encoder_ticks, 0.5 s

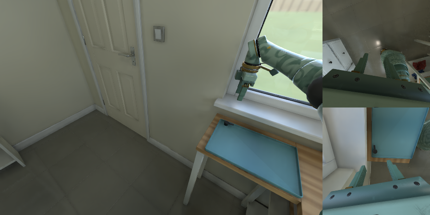R joints 105 63 -90 49 -131 117 81, 516 -606 215, 0 0 -100, -72 69 0, 60. L joints 83 81 -62 118 138 -127 81, 401 403 227, 0 1 -100, -1 -100 -1, 46. Torso joints 284. Base. Head -24 37. Camera 167 -35 553, 73 -33 -60, -41 -91 0
3240,2770,1027,2610,561,3380,2965,60,2992,2967,1347,3385,3619,600,2973,46,284,0,0,2048,1774,2470

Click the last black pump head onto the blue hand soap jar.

3152,2775,1020,2602,652,3252,2539,60,2992,2967,1347,3385,3619,600,2973,46,284,0,0,2048,1774,2470
